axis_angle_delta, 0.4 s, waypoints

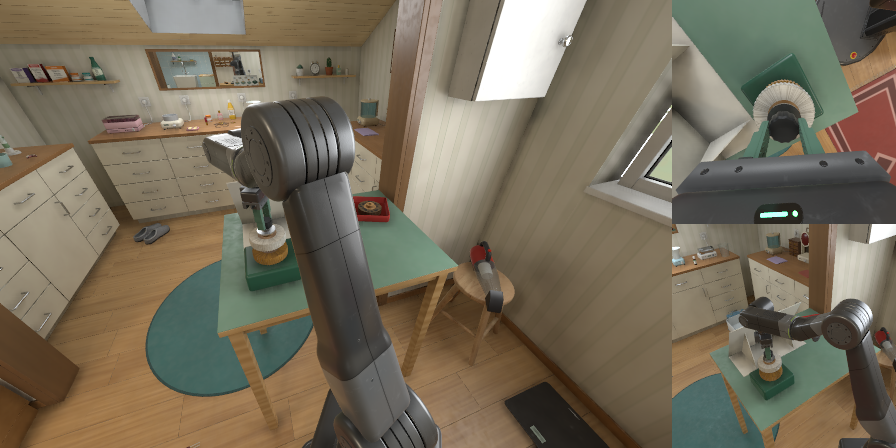R 412 420 206, 0 0 -100, -98 -19 0, 40. Base. Camera -86 30 613, 78 26 -57, 32 -95 0

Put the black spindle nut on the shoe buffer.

position: 0.0 0.0 -0.2; rotation: 0.00 0.00 -1.00 51.0; gripper: 0.0
base: 0.0 0.0 0.0
